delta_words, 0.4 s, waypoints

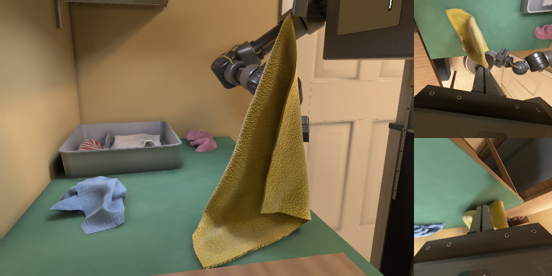R 171 222 652, -19 73 -65, 93 -9 -37, 2. L 153 -91 535, -2 97 23, 8 -23 97, 2. Base. Camera 301, 0 24 97, 100 0 0

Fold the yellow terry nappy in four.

R left 16 up 31 away 59 tipaway 1 ccw 15 tipleft 1 close 2 L right 10 down 6 near 16 cw 18 tipleft 3 close 1 B500500500
